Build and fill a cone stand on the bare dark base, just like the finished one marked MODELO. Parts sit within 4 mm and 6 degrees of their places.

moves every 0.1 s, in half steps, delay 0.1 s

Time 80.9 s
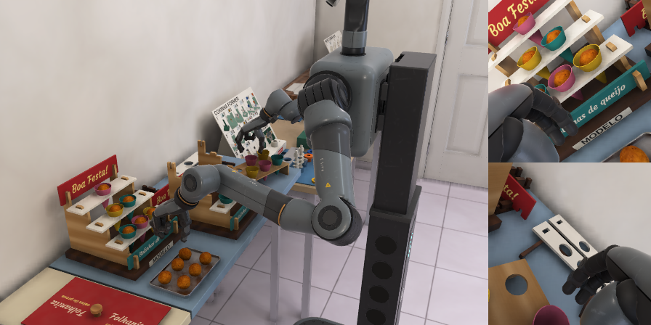C525 R509682672500600500403500524055t517511623i527583624m506583625r487540566e614606693 L454681525500600500591500459046t516485624i526422625m506422624r487460567e553638470

R500532500t500502500i500498500m500498500
R500526500t500505500r500500499
R500518500t500502500m500498500r500500501
hold
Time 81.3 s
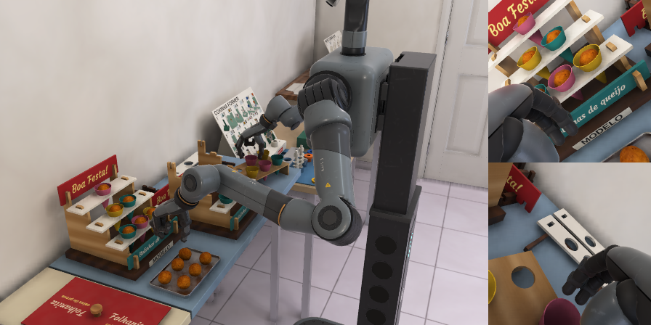C525 R509687673500600500403500524051t517514623i527581624m506581625r487540566e614610691 L454681525500600500591500459046t516485624i526422625m506422624r487460567e553638470

R502502499t500499500r500500501
hold
R500500500t500504500i500495500m500495500
hold
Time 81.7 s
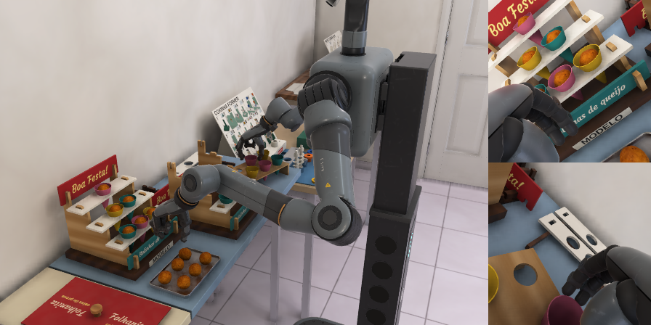C525 R509688673500600500403500524051t517513624i527581624m506581625r487540567e614610691 L454681525500600500591500459046t516485624i526422625m506422624r487460567e553638470

Rt500505500i500495500m500495500
Rt500501500i500500501m500499500r500500499
Rt500503500i500499500m500499499r500500498
Rr500500497
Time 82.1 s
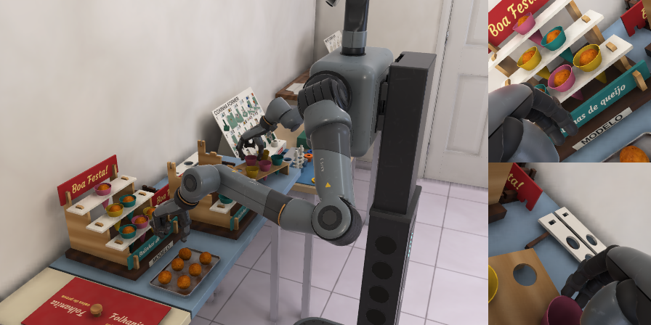C525 R509688673500600500403500524045t517516624i526577625m506577625r487540566e614610691 L454681525500600500591500459046t516485624i526422625m506422624r487460567e553638470

Rt500505499i500498499m500497499r500500497
Rr500500497
Rr500501498
Rr500501498
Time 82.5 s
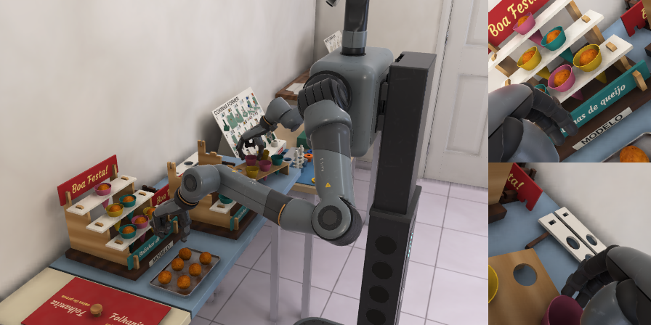C525 R509688673500600500403500524043t517517623i526577624m506576624r487541562e614610691 L454681525500600500591500459046t516485624i526422625m506422624r487460567e553638470

hold
R500492500
R500478500
R500466500
R500458500
